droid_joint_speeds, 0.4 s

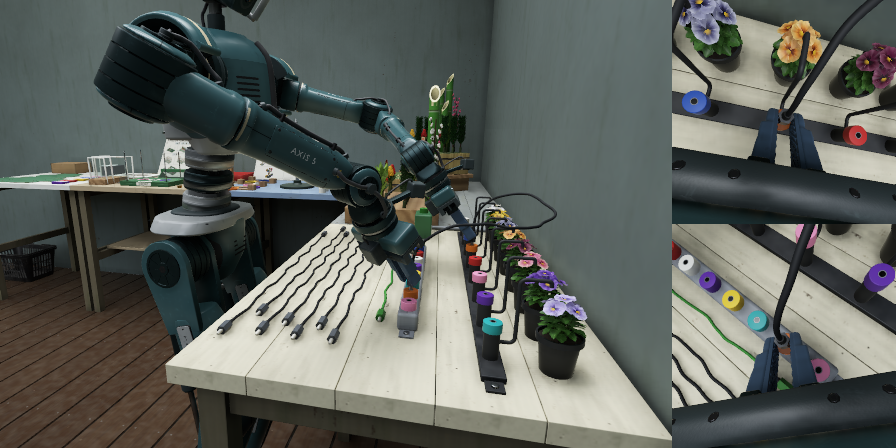R joints 74 60 -106 103 78 -28 -5, 483 -207 75, 37 46 -81, 77 -64 -1, 14. L joints 77 20 -103 82 42 -60 82, 598 64 91, 59 -1 -81, 1 -100 2, 14. Torso joints 495. Base. Camera 527 -896 322, -24 95 -22, 97 24 0

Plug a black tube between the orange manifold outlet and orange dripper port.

[-0.04, -0.05, -0.01, -0.08, 0.04, -0.01, -0.04, 1.00, -0.06, -0.06, 0.00, -0.13, 0.04, 0.03, -0.05, 1.00, -0.001, 0.000, 0.000, 0.000]
